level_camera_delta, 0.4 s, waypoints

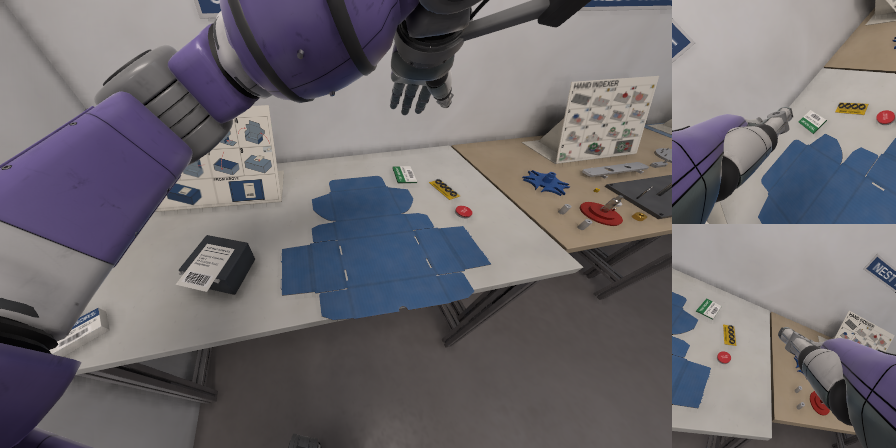R 478 110 166, 0 100 0, 21 0 98, 28, tips 57 104 74, 27 141 101, 4 153 102, -18 145 97. L 115 166 329, 0 100 0, -21 0 -98, 25, tips 58 -100 78, 27 -137 104, 4 -143 111, -18 -142 102. Base. Head 12 47. Camera 1381, 0 73 68, 100 0 0

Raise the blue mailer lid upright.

R500500500500500500499t499500501i501503496m500500500r500500500 L499500501500500500475t476521516i502527517m501604457r508605461 B500500500 E498499
